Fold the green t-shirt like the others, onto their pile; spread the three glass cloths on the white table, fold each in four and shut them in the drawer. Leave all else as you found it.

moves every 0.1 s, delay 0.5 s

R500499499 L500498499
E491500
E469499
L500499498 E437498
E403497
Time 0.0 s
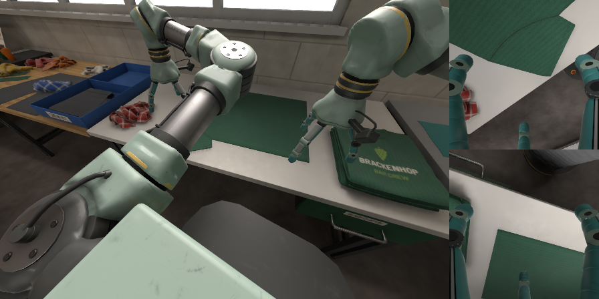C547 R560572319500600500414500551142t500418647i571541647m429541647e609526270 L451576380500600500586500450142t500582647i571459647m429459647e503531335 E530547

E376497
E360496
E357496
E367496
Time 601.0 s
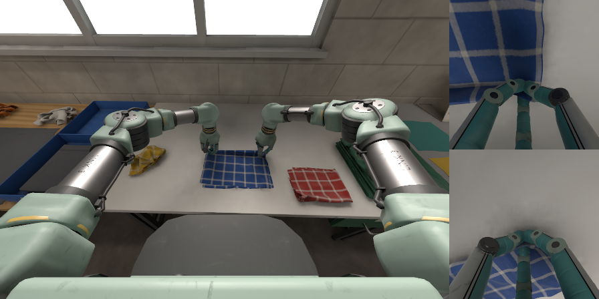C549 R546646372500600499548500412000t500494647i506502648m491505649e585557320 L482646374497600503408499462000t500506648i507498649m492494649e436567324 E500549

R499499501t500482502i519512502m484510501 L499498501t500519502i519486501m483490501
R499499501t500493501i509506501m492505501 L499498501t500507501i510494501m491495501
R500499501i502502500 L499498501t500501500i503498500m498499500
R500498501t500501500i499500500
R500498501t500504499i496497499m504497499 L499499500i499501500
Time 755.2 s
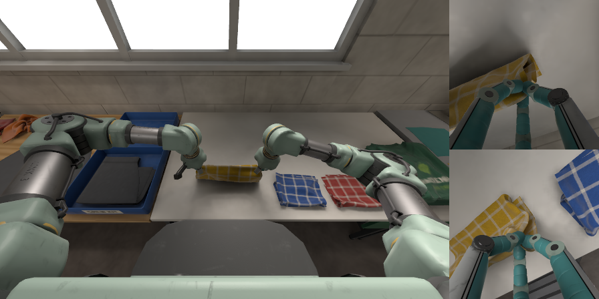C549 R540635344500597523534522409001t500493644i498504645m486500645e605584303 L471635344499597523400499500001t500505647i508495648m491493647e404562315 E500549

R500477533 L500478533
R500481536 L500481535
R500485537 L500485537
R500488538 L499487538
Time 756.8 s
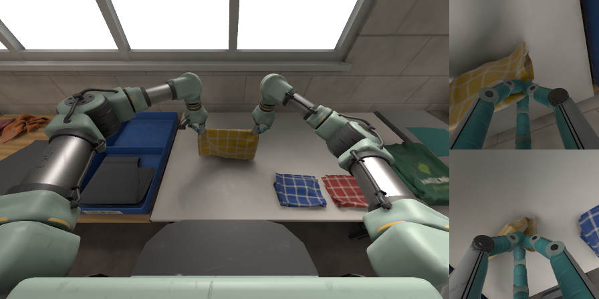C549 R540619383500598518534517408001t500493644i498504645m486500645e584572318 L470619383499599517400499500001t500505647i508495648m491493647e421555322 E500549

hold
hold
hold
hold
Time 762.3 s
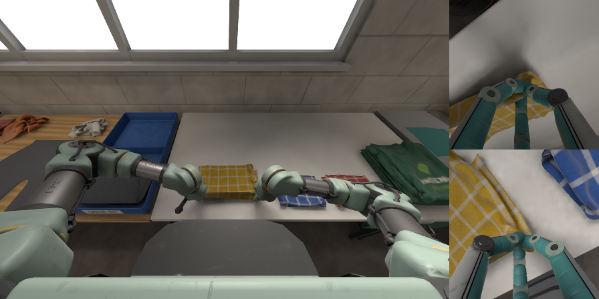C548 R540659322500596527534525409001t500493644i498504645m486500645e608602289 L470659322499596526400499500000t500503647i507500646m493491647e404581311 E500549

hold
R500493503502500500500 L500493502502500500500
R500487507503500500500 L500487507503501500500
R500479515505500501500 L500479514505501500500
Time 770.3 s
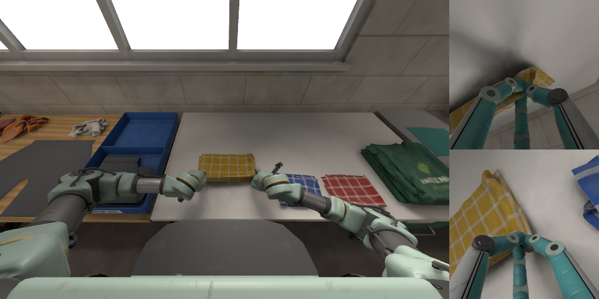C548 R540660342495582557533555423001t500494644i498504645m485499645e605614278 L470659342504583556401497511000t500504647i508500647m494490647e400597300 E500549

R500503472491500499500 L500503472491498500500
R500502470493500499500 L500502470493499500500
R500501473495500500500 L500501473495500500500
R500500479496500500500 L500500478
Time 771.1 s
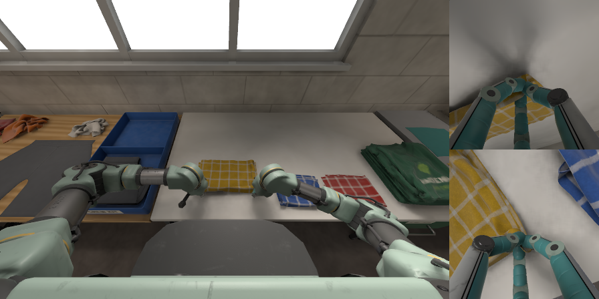C549 R540663330500595531534529411001t500494643i498504645m485499645e603613282 L471663330500595530400500500000t500504647i508500647m494490647e402595302 E500549

L500498499
hold
Rt500513491i482485481m527493483 Lt500481486i473512478m524520479
R501499498t500498499i499496494m512502494 L499499498t500499495i490502491m507510491
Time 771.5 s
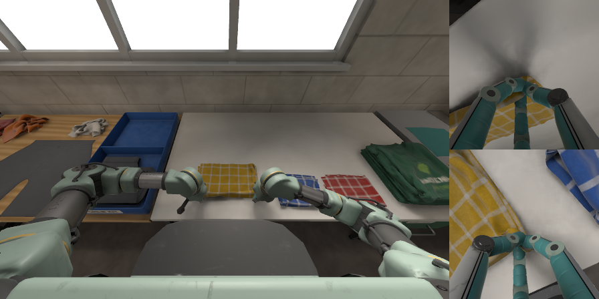C548 R540664325500596527534526410001t500494643i498504645m485499645e604613281 L470663325500596527400500500000t500504647i508500647m494490647e402596302 E500549

Rt500481502i521508501m494513500 Lt500520500i512489499m486498499
R502499497t500475504i529513503m487516502 L498499497t500525500i520485500m478493500
Rt500476503i530513502m484517502 L498499497t500528501i522483501m476491501
R501499497t500489501i517508501m489508501 L498498497t500514501i513490501m486493501
R501499497t500497500i506502500m496503500 L498499497t500504500i504496500m495497500
R502499497 L498499497
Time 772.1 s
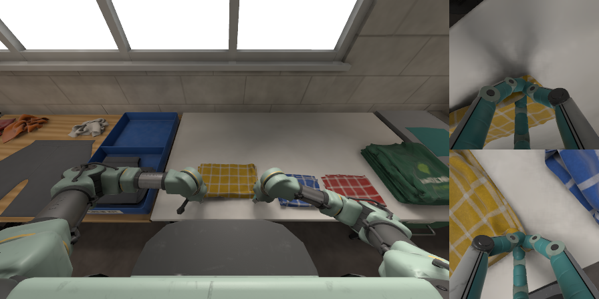C548 R540664325500596527534526410001t500493643i498504644m485500645e604613281 L470663325500596527400500500000t500505646i509500646m494491647e402596302 E500549

R502498497i499500500 L498499497t500499500m501500500
R502498497i499500500 L498499497
R502498497 L498498497
R502499497 L498499497
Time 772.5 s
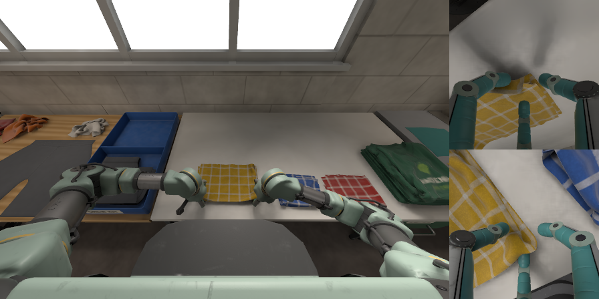C548 R540664324500596527534526410049t500467646i528516646m472516646e605613280 L470663324500596527400500500049t500533646i528484646m472484646e401596301 E500549

R502499497 L498499497
L498499497
R501499497
R501499497 L498498497
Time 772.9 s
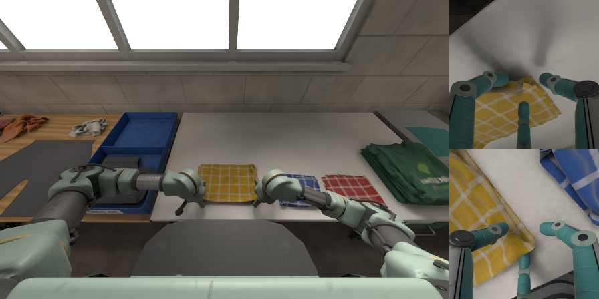C548 R541664324500596527534526410050t500467646i528516646m472517646e605613280 L469663324500596527400500500049t500532646i528484646m472483646e400596301 E500549

R503498495 L496498495
R507497492 L491497492
R509494489 L488495489
R510490488 L485492487
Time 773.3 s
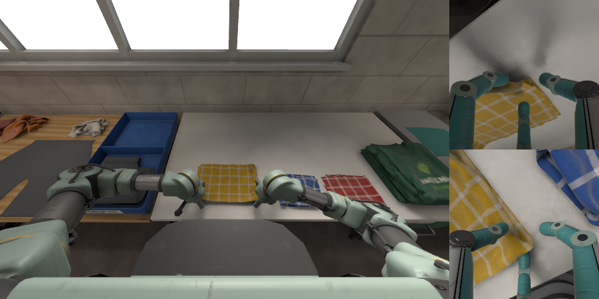C548 R542664323500596527534526410049t500467646i528516646m472517646e606613279 L469663323500596527400500500049t500532646i528484646m472484646e400596300 E500549

R508482489 L487485488
R505473491e507490504 L490475491
R501464497 L497464496
R496457503 L502455503
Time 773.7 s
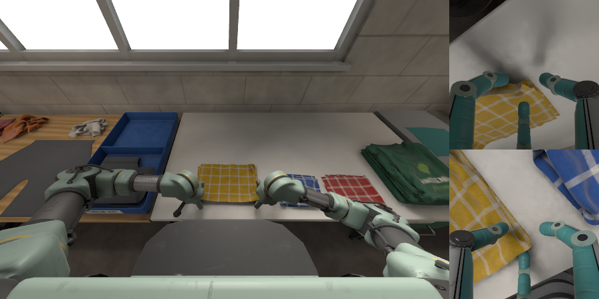C548 R543664322500596527534526410049t500467646i528516646m472517646e607612278 L467663322500596527400500500049t500532646i528484646m472484646e398596300 E500549

R495460506 L505458506
R496473504 L505472505
L503486502
R499495499
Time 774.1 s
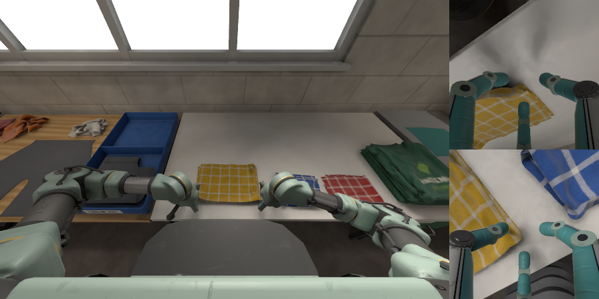C548 R545659319500596527534526410049t500467646i528516646m472517646e611610277 L463659318500596527400500500049t500532646i528484646m472484646e394593298 E500549

hold
hold
R497498499500503500500 L501497503500504501500
R495497499499507501500 L502496508499507502500
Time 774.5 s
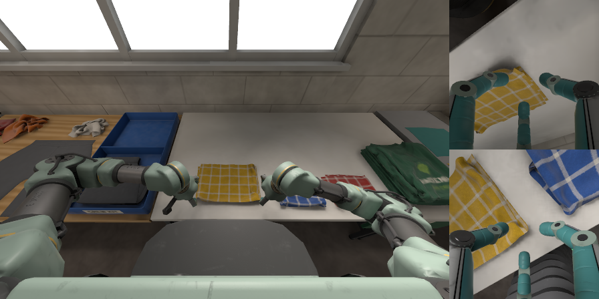C548 R544647320500596527534526410049t500467646i528516646m472517646e611604284 L464647320500596527400500500049t500532646i528484646m472484646e394585303 E500549

R492496498498511502500 L504495516498513503500
R489496497496515503500 L506494521497517504500
R487496495496517504500 L509494524497520504500
R485496495495519504500 L510494524497521504500
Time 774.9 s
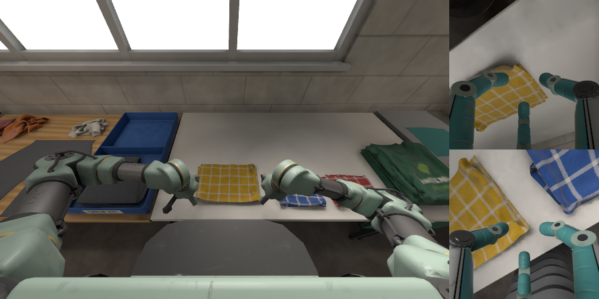C548 R544646320500596527534526410049t500467646i528516646m472517646e611603285 L464646320500596527400500500049t500532646i528484646m472484646e395584303 E500549

R485497495495519504500 L511495524497521504500
R484497496495519503500 L512495524496521504500
R484497496496519503500 L513496523496521504500
R483497497496519503500e485498515 L514496523497521504500
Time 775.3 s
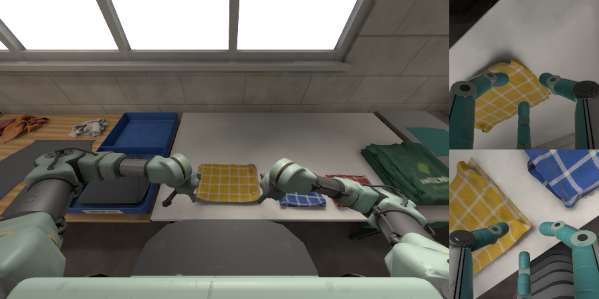C548 R542646319501597525525524406049t500467646i528516646m472517646e609603288 L465645324500597525401497512049t500532646i528484646m472484646e396582305 E500549

R483498497495519504500 L515497522497521504500
R483498497495519504500 L515498521497521505500
R483498497495519504500 L516498520497521505500
R482498498496519504500 L517498520497521504500
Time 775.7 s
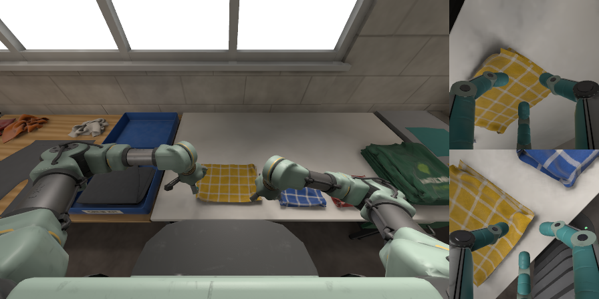C548 R538645318501598520503520402049t500467646i528516646m472517646e604601293 L469644332501598521406493535049t500532646i528484646m472484646e399580308 E500549

R482499498496519503500 L517499519497521503500
R481500498497519502500 L518500519497522503500
R480501498497519501500 L519501518498522502500
R480503498497519501500e480502510 L520503517498522502500
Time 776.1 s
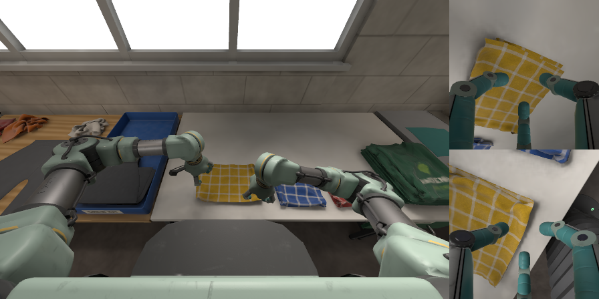C549 R532645317501599514482514403049t500467646i528516646m472517646e600600298 L474643339501599517418491556049t500532646i528484646m472484646e405579312 E500549

R480504499497519501500 L522504516498521502500
R480505498497519501500 L523506516498521502500
R479506498497519501500 L525507516498521502500
R478507498497519501500 L526508516497522502500
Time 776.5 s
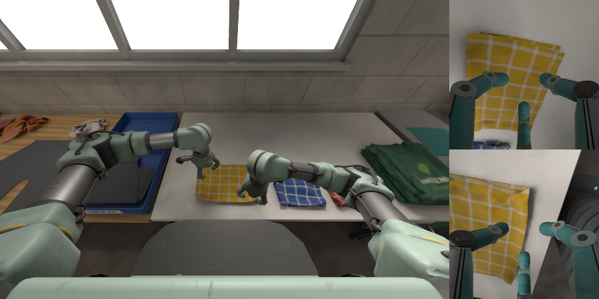C549 R526645317500600510461509409049t500467646i528516646m472517646e595598302 L479643346500599513434490574049t500532646i528484646m472484646e413579315 E500549

R478508499497519501500 L527509515497522502500
R477509499497519501500 L528510514498522501500
R477510499497519501500e478509502 L529511514498522501500
R477510499498519501500e479510500 L529512513498521501500
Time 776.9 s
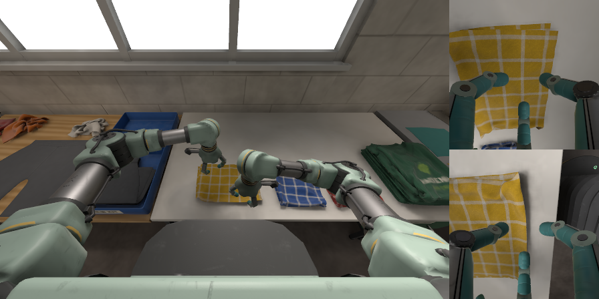C549 R520646316501600506442506419049t500467646i528516646m472517646e588598306 L486645352500600510454491588049t500532646i528484646m472484646e422580318 E500549

R480509499498517501500e482510499 L525510511498518502500
R484507499499513501500 L520508508499514501500
R490504499499508501500 L513504504500509501500
hold
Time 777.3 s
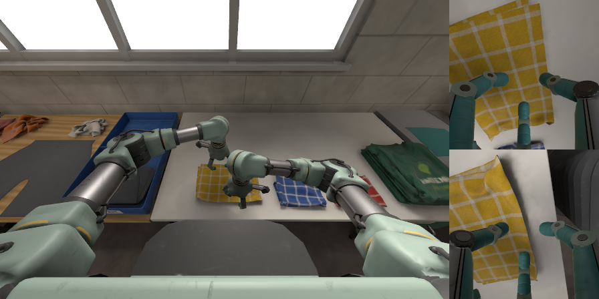C549 R513649316501600502426502433049t500467646i528516646m472517646e581599308 L495648357500600506477494597049t500532646i528484646m472484646e433582319 E500549

hold
hold
hold
R500502499 L500503499
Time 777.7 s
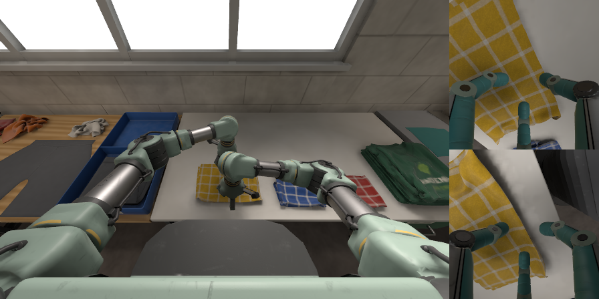C549 R506653316500600500414500449049t500467646i528516646m472517646e575602308 L503652361500600503498497600049t500532646i528484646m472484646e445585320 E500549

R500507499 L500507499
R500513499 L500513498
R499518499 L500518498
R499521499 L499521499
R499521500 L500522499
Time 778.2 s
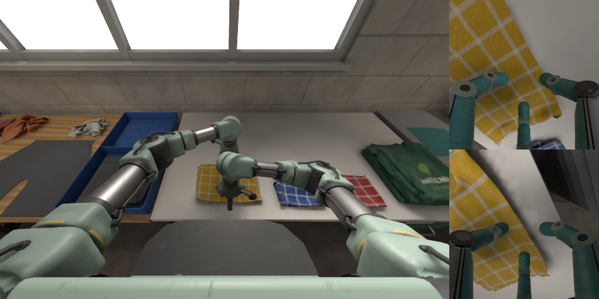C549 R505653316500600499413499451049t500467646i528516646m472517646e574603308 L505653362499600504502496600049t500532646i528484646m472484646e448585319 E500549

R500518500 L499519499
R500515500 L500515498
R500512499 L500512498
R499509499 L500509499
